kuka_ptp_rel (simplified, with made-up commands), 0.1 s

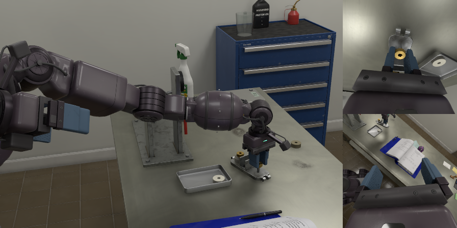R joints 62 51 -29 120 -86 61 -25, 497 -40 500, 21 85 -48, 92 -1 38, 94. L joints 27 54 3 40 -133 85 124, 502 736 53, 0 0 -100, -41 -91 0, 25. Torso joints 359. Camera 1025 -474 800, -53 75 -40, 82 56 -4

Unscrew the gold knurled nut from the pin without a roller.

R: PTP_REL {A1 -0.05, A2 0.02, A3 0.01, A4 0.05, A5 -0.01, A6 -0.02, A7 0.00}
L: PTP_REL {A1 -0.08, A2 -0.81, A3 2.40, A4 0.21, A5 -2.13, A6 0.56, A7 9.48}
L: GRIP(39.7)
